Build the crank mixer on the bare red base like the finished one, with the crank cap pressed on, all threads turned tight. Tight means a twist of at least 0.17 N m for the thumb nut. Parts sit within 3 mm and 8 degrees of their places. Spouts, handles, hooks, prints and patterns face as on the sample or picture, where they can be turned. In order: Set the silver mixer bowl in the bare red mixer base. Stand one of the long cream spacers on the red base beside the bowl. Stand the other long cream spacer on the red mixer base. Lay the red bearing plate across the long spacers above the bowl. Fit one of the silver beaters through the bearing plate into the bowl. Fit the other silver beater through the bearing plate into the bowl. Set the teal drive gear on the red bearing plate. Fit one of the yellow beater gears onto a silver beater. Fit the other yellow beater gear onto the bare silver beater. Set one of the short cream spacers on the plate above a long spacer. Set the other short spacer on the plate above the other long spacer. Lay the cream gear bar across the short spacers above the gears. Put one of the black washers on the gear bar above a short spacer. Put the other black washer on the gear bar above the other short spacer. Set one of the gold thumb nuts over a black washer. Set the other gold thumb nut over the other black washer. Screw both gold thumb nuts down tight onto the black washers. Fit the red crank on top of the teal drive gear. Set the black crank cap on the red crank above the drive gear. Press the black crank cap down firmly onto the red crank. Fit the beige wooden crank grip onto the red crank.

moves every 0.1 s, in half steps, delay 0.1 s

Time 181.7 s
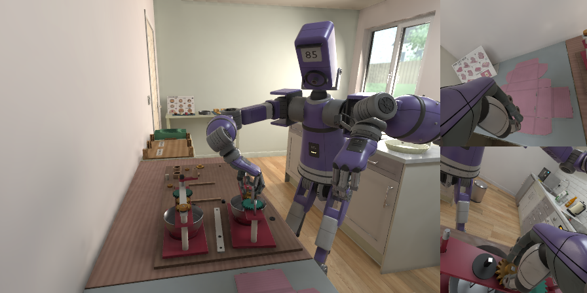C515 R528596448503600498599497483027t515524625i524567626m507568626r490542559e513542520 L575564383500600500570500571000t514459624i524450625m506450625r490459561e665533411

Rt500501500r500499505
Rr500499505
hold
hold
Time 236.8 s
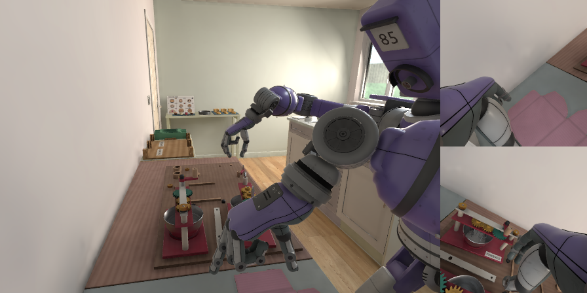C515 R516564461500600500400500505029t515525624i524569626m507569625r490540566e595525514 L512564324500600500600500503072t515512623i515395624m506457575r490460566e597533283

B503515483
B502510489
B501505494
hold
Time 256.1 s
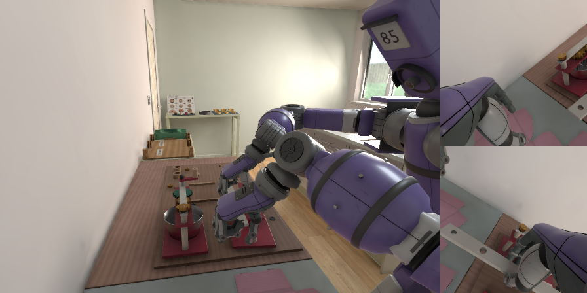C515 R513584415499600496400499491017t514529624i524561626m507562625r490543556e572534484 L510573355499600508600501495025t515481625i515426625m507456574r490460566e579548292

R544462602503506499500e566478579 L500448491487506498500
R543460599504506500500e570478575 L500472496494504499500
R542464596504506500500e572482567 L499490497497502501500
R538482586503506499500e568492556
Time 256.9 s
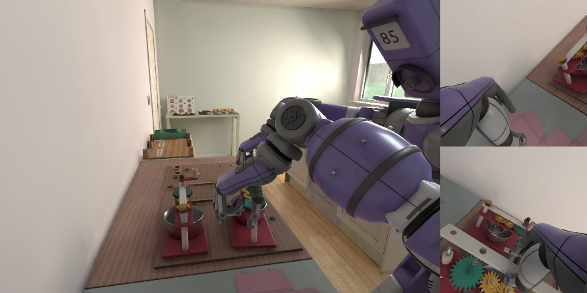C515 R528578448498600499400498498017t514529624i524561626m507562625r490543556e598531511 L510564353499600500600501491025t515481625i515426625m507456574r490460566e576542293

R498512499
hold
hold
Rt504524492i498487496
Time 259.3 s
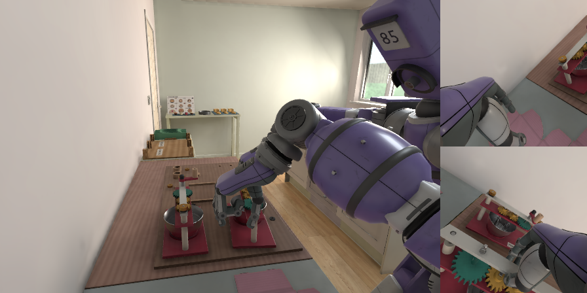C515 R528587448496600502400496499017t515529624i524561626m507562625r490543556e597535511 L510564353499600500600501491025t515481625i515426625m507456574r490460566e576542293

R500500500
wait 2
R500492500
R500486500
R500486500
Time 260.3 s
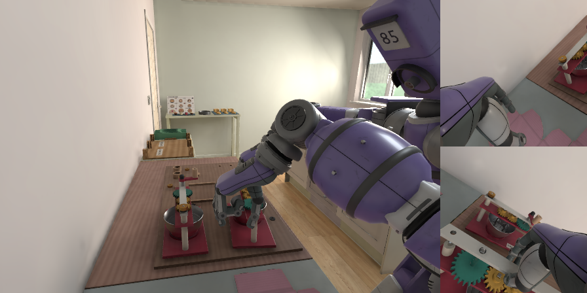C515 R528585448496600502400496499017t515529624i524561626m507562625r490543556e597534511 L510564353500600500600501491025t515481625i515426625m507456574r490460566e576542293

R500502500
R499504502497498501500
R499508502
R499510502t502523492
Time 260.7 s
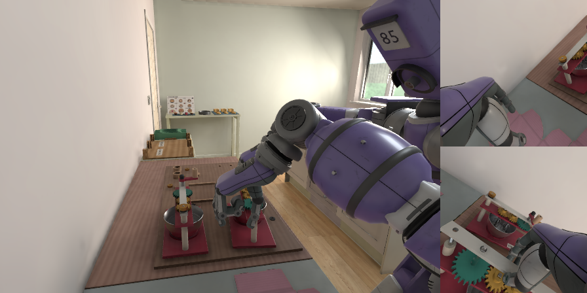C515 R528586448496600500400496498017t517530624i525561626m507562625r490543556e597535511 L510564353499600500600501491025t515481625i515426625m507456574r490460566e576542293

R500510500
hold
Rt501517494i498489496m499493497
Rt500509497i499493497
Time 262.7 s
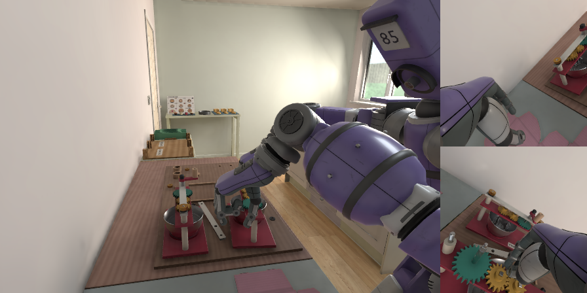C515 R527585449496600500400496500007t515536624i524558626m506559625r490540564e597534511 L509567359498600501598502482017t515475625i515430625m507456574r490460566e575544295

R476416544500508496500i500513499 L492546581506536505500t501482495i502518495m500500498r500500498
R469416558500510496500m500506500 L493546581507536508500t500495499i500505499m499500500r501500500
R468428560500512496500e506466501 L493546583507538508500t500505501i499495501m500500501r500500501
R474446548500510496500 L492546581505538507500r500500501
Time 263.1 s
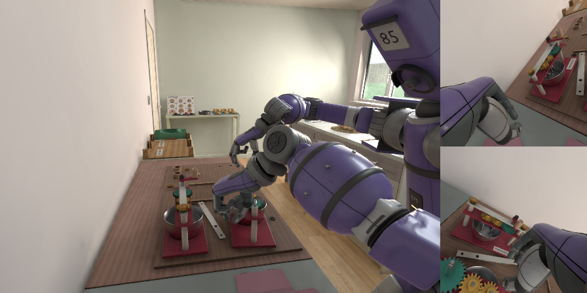C515 R522568459499600500400499506033t515523624i524571625m506571626r490540566e599528512 L508576376495600506590508457006t515468623i516438624m506456574r490460566e571551301

R483466530 L491546582506538505500t500506501
L492546581506536505500e481524538
L493546581507536508500
L492544579507536508500
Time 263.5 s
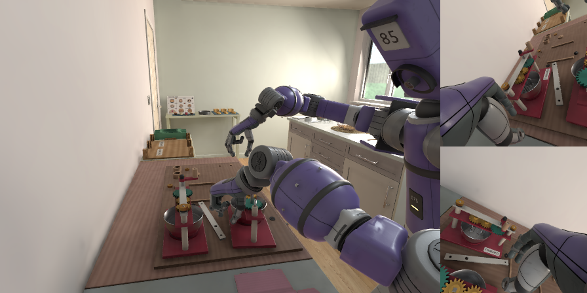C515 R520564463500600500400500509034t515522624i524571625m506572626r490540566e599526512 L506586393493599512576513436014t515473624i515433625m507456574r490460566e567556309

L493546581506538505500
R500500500 L492544581506536505500
L492546581505536507500
L493548581507538508500
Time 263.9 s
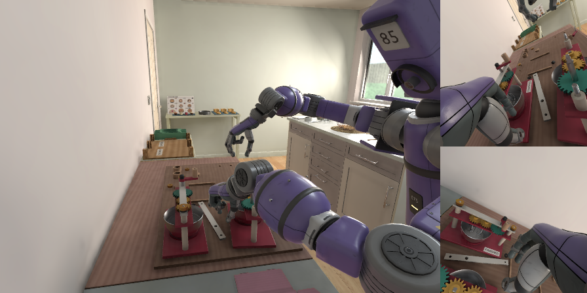C515 R520564463500600500400500509034t515522624i524571625m506572626r490540566e599526512 L504595409493598517556519419014t515473624i515433625m507456574r490460566e563561321

L491546582507538508500
L492544581505536507500
L492546576505534507500
L493550564505532507500
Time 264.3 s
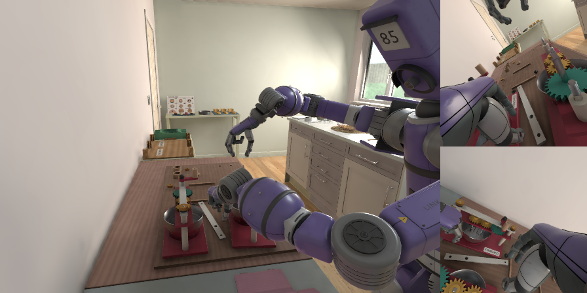C515 R520564463500600500400500509034t515522624i524571625m506572626r490540566e599526512 L502604426494597523532524408014t515473624i515433625m507456574r490460566e560566337

L496550545505524504500
L498548526
L497536510
L499518502
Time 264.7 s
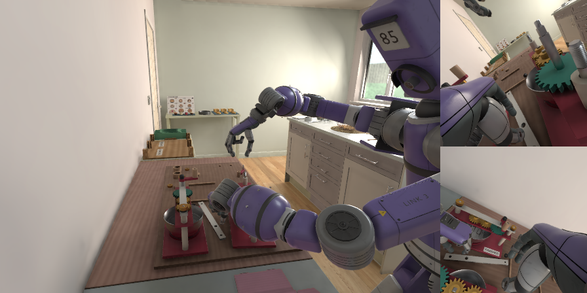C515 R520564463500600500400500509034t515522624i524571625m506572626r490540566e599526512 L502614433495596526522526406014t515473624i515433625m507456574r490460566e561569348

hold
L501500498
hold
L498512499
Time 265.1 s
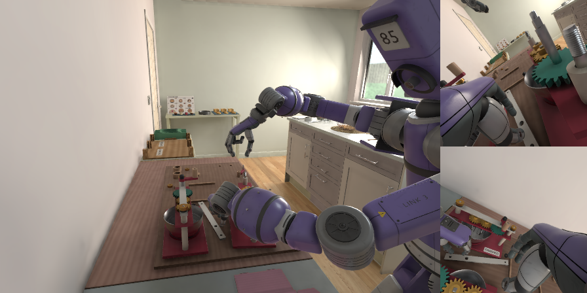C515 R520564463500600500400500509034t515522624i524571625m506572626r490540566e599526512 L502614433494596526522526406014t515473624i515433625m507456574r490460566e561570348

L498530499
L500540500499500502500
L499536502
L499528502
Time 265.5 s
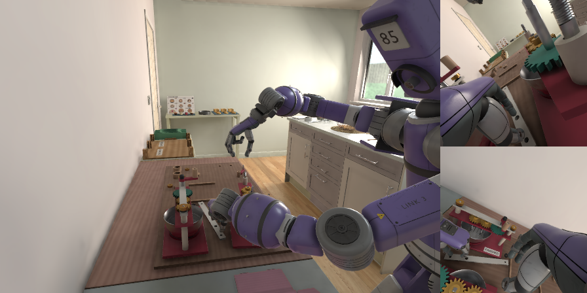C515 R520564463500600500400500509034t515522624i524571625m506572626r490540566e599526512 L501621433494596525522526406014t515473624i515433625m507456574r490460566e562572350

L500524500
L500516500
hold
L501508489t499504501
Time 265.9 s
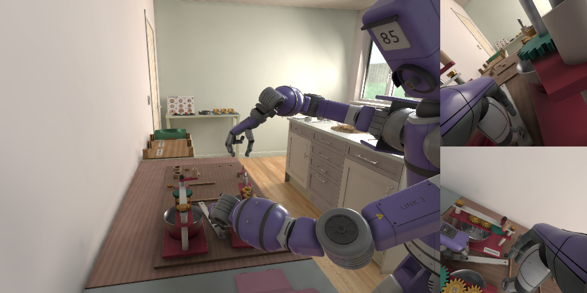C515 R520564463500600500400500509034t515522624i524571625m506572626r490540566e600526512 L501623433493596526522526406011t516470623i515433625m507456574r490460566e563573351

L502508474t499505502e500500473
L501508462t499507502e501502462
L501506456t500509503
L504508455t500510502
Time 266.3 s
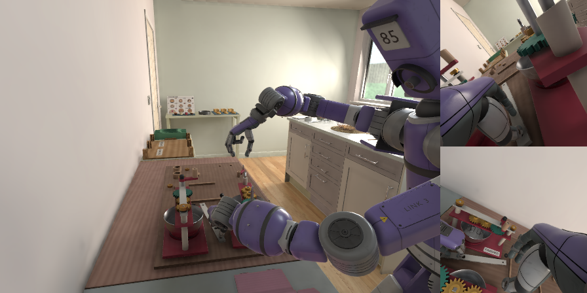C515 R520564463500600500400500509034t515522624i524571625m506572626r490540566e599526512 L501624427493596526521526406008t515468623i515433625m507456574r490460566e563573345

L501506456t500512502
L501508456499500497500t500513502
L501508456t500513502
L504510455
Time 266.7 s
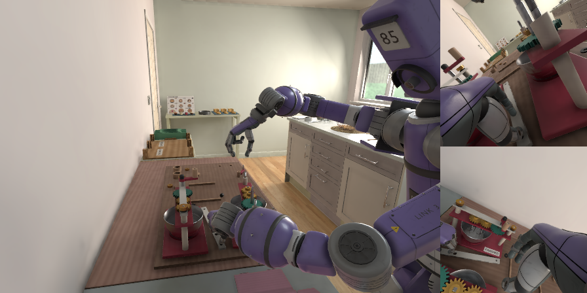C515 R520564463500600500400500509034t515522624i524571625m506572626r490540566e599526512 L502623419493596525522526406011t514471624i515433625m507456574r490460566e564574338

L504510455t501513502
L502510454
L501510456t501513502
L503512457
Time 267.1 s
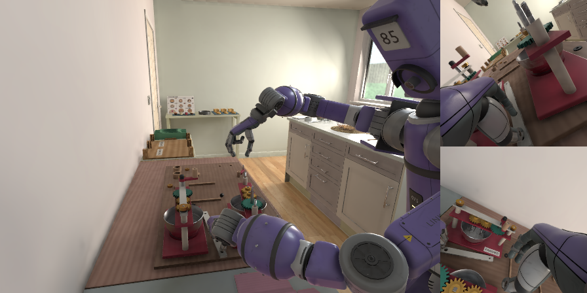C515 R520564463500600500400500509034t515522624i524571625m506572626r490540566e599526512 L502623412493596525522526406013t515472624i515433625m507456574r490460566e566575333

L503512457t501513501
L502512468
hold
L503502495
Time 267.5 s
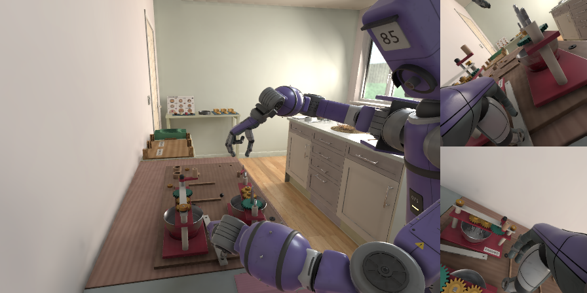C515 R520564463500600500400500509034t515522624i524571625m506572626r490540566e599526512 L502623405493596525522526406014t515474624i515433625m507456574r490460566e567575328

L503488495t501514501i500497500
L501482494501496498500t501515501i500495501
L501482494501492498500t501508500
L502488496502488496500t500495499
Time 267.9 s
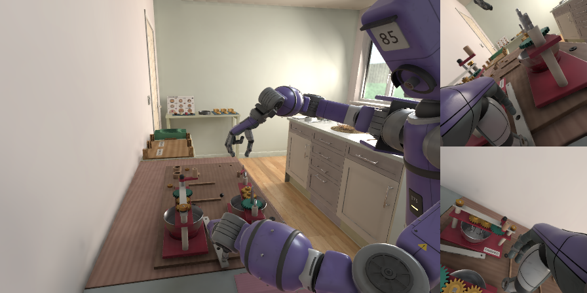C515 R520564463500600500400500509034t515522624i524571625m506572626r490540566e599526512 L503620404494597525524526407032t516489625i515429626m507456574r490460566e568574325

L501494498503486495500t499490499e503494484
L501498498503482495500
L501498498503482495500t500495500
L501500498503482495500t500498500
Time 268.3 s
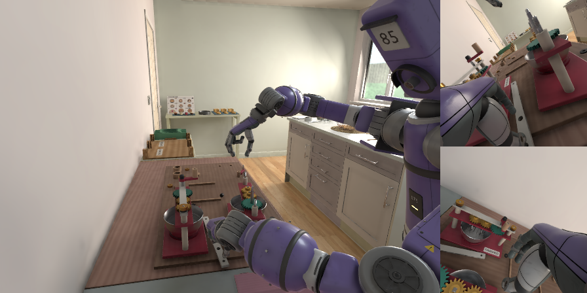C515 R520564463500600500400500509034t515522624i524571625m506572626r490540566e599526512 L503619404494596526536526410022t515479624i515429626m507456574r490460566e569573322

L501500498503482495500
L501498498503482495500
L500498496503480495500
L499498497503480495500
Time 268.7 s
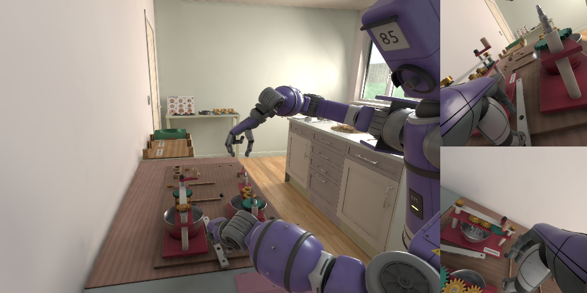C515 R520564463500600500400500509034t515522624i524571625m506572626r490540566e599526512 L503619403494596527548526417021t515478624i515429626m507456574r490460566e570573320

L501500498503482495500
L501500498503482495500
L502500496503482495500
L502500496503482495500
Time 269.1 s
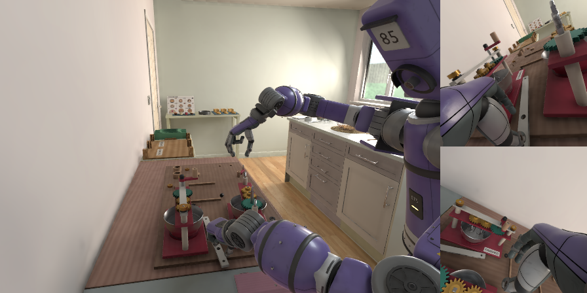C515 R520564463500600500400500509034t515522624i524571625m506572626r490540566e599526512 L503619403495596528560526424021t515478624i515429626m507456574r490460566e571574318

L499500497503482495500
L499498497503480495500
L499498497503480495500
L502498496503482495500e504502495
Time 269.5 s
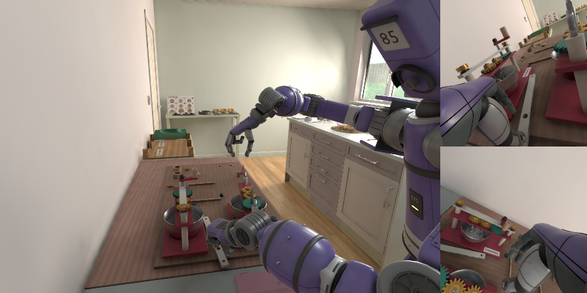C515 R520564463500600500400500509034t515522624i524571625m506572626r490540566e599526512 L503618402494595530571525434021t515478624i515429626m507456574r490460566e573575317

L502500496504482493500
L501500498503482495500
L501502498501482494500
L501498498501480494500
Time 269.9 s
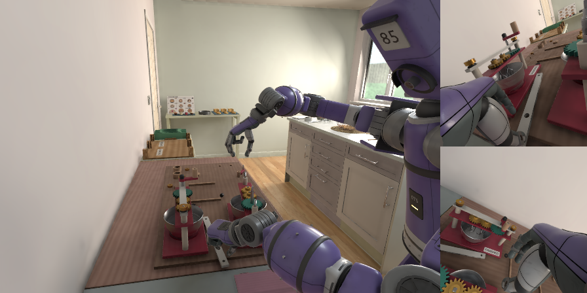C515 R520564463500600500400500509034t515522624i524571625m506572626r490540566e600526512 L503618402495595530579523444021t515478624i515429626m507456574r490460566e574577317

L502498496503480495500
L502500496503482495500
L501498498503482495500
L501500498503482495500
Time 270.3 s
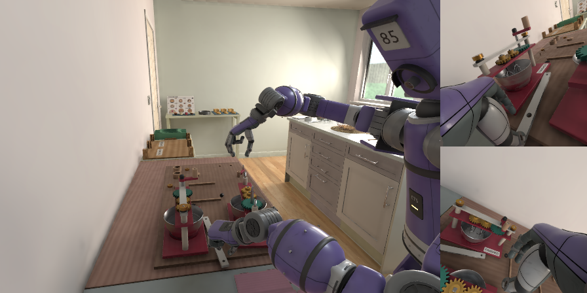C515 R520564463500600500400500509034t515522624i524571625m506572626r490540566e600526512 L504618401495595532587520455021t515478624i515429626m507456574r490460566e575579317

L499500497503482495500
L500500496503482495500
L502498496503482495500
L502498496503482495500
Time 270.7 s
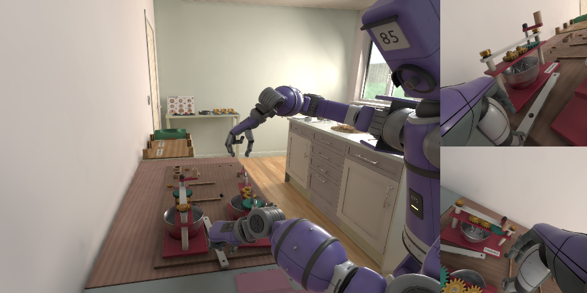C515 R520564463500600500400500509034t515522624i524571625m506572626r490540566e599526512 L503617401494594533593517468021t515478624i515429626m507456574r490460566e577582318

L501500498501482494500
L499500497501480494500
L499498497503480495500
L502498496503482495500
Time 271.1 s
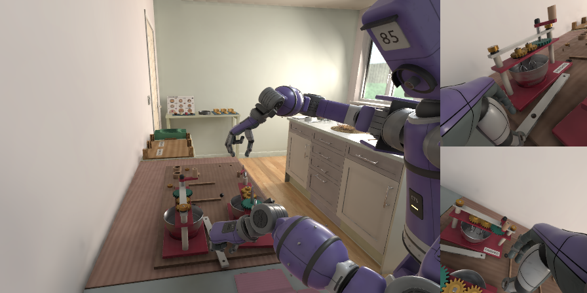C515 R520564463500600500400500509034t515522624i524571625m506572626r490540566e600526512 L503617400493594534597513481021t515478624i515429626m507456574r490460566e578584320

L503498499503482495500
L501500498503482495500
L499500497503482495500
L500500496503482495500
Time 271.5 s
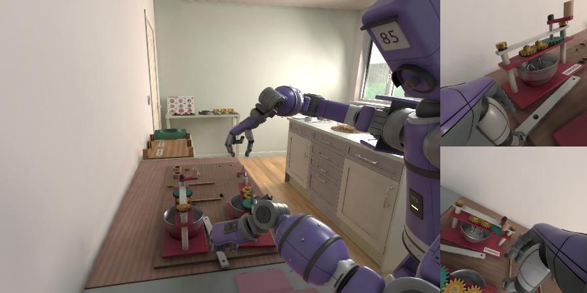C515 R520564463500600500400500509034t515522624i524571625m506572626r490540566e600526512 L504617400493594535599510493021t515478624i515429626m507456574r490460566e579585322

L502498496503482495500e498502508
L504500497501482494500
L501498498501482494500
L501500498503482495500
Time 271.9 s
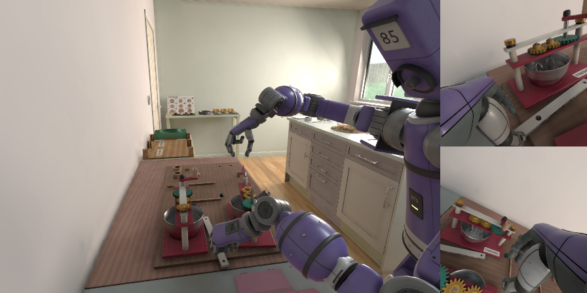C515 R520564463500600500400500509034t515522624i524571625m506572626r490540566e600525512 L504617399492593535600506505021t515478624i515429626m507456574r490460566e579586324

L501498498503480495500
L501500498503482495500
L499498497502484496500
L499500497501488498500
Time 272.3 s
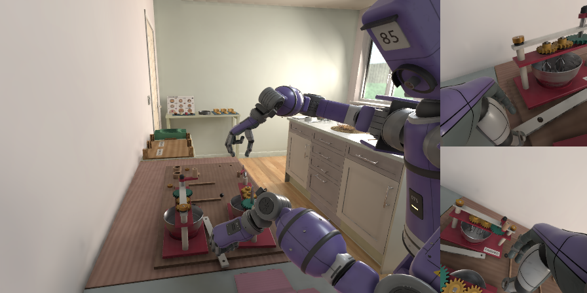C515 R520564463500600500400500509034t515522624i524571625m506572626r490540566e600526512 L504617398491593536598502518021t515478624i515429626m507456574r490460566e579588327

hold
hold
L501502498
L504518493501494498500
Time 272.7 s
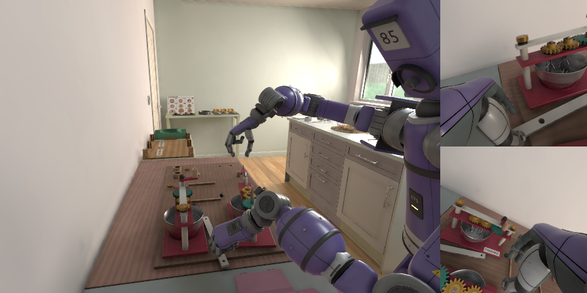C515 R520564463500600500400500509034t515522624i524571625m506572626r490540566e600526512 L504617398490593536597502522021t515478624i515429626m507456574r490460566e579588328

L506536487502488496500
L505542489502488496500
L504536493501492498500
L502532496
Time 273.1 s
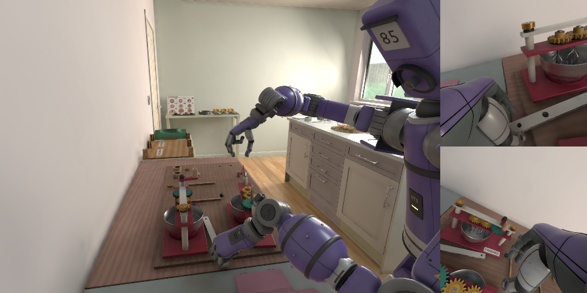C515 R520564463500600500400500509034t515522624i524571625m506572626r490540566e600526512 L505624396490593536596499529021t515478624i515429626m507456574r490460566e582591328

L501528498
L500516500
hold
L500502500
